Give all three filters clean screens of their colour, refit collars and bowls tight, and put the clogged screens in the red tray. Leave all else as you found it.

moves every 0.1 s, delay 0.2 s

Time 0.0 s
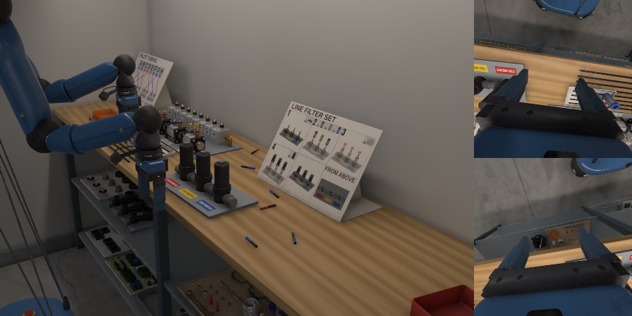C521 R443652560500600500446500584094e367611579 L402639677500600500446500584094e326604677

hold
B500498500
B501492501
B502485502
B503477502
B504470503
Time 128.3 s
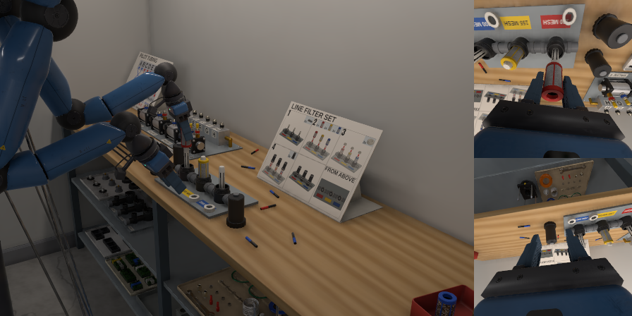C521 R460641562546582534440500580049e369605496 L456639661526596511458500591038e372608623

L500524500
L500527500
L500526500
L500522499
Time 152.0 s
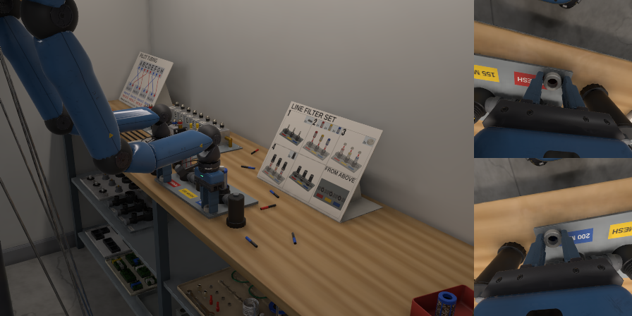C521 R479676599500600500440500580033e423611542 L435676657500600500440500580033e364611620

hold
R500486500 L501485500
R500470501 L501469500
R502458503 L505458500
R503451506 L509452501
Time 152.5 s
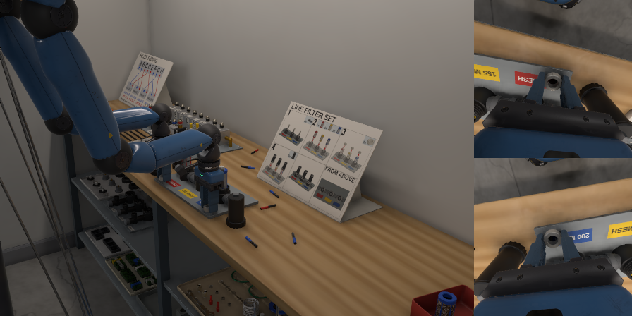C521 R479672599500600500440500580033e423611541 L435672657500600500440500580033e364611620

R505447510 L512451502
R507449513 L513456503
R509461516 L513467502
R509476519 L513478502
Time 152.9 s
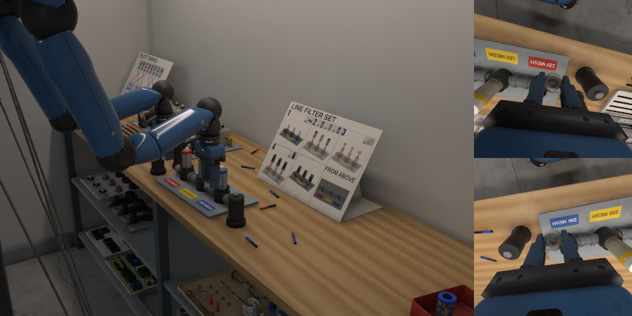C521 R481650602501600500440500580033e428608547 L439651657500600500440500580033e370608623

R511490522 L522486504
R511500523 L531492506
R510506520 L528501505
R508509515 L520509503
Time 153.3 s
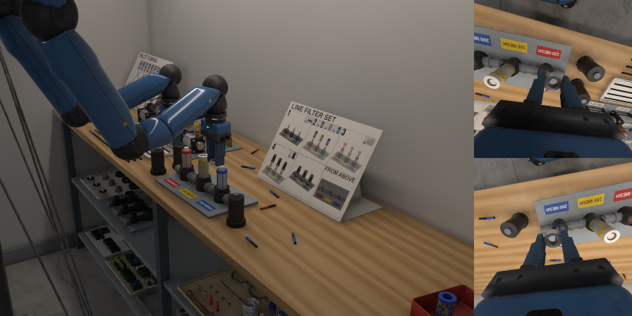C521 R485642611500600500440500580033e434603555 L448642659500600500440500580033e380603627

R504506507 L509508501
hold
hold
hold
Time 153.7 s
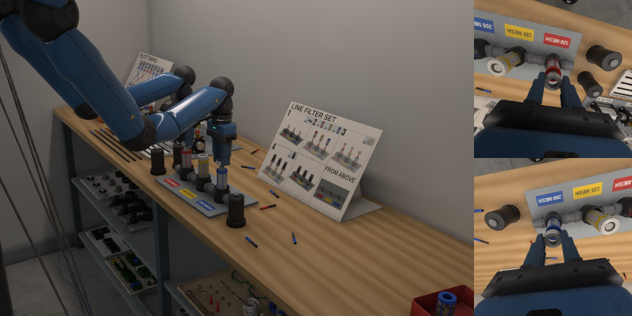C521 R488645617500600500440500580033e436601558 L455645661500600500440500580033e384601628

hold
L501500500
R500502501 L501502500
R500505500 L501505500
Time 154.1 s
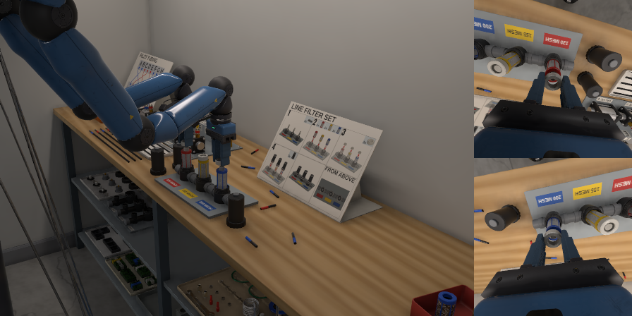C521 R487644616500600500440500580033e436601558 L454645660500600500440500580033e383601628

R500507500 L500507500
R500508500 L499506500
R500507500 L499506500
R500507500 L500507500
